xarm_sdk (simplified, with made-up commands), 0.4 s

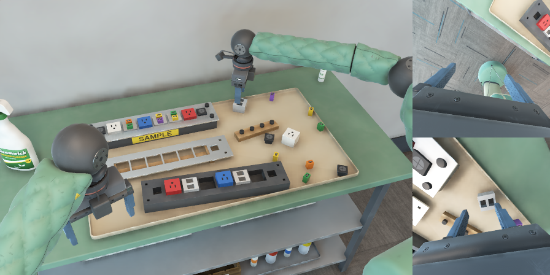R 943 -310 87, 0 1 -100, 66 -75 0, 59. L 544 345 313, 0 0 -100, 0 -100 0, 110. Camera 52 432 1004, 59 -40 -70, -55 -83 1
right.set_servo_cartesian([943.4, -310.0, 87.0, -179.8, -0.2, 41.0])
right.set_gripper_position(457)
left.set_servo_cartesian([544.5, 345.4, 312.6, -180.0, 0.1, 0.0])
left.set_gripper_position(850)

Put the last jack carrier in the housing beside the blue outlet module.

right.set_servo_cartesian([953.0, -323.8, 64.2, -180.1, 0.2, 40.3])
right.set_gripper_position(462)
left.set_servo_cartesian([544.5, 345.3, 312.7, -179.9, 0.1, 0.0])
